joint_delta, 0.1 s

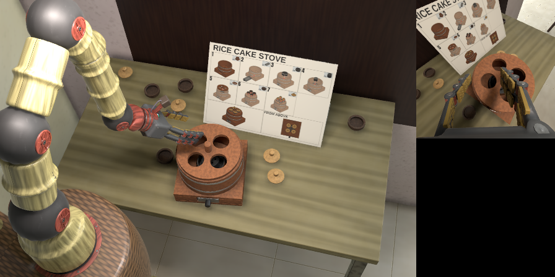R joints -11 18 35 123 -136 40 -5, 531 -30 1019, 58 -34 -74, -49 -87 1, 71. Torso joints 389. Base. Camera -135 -641 2368, 41 34 -85, 53 -84 -8

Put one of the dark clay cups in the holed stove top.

R420516486485573501476507 B500500500
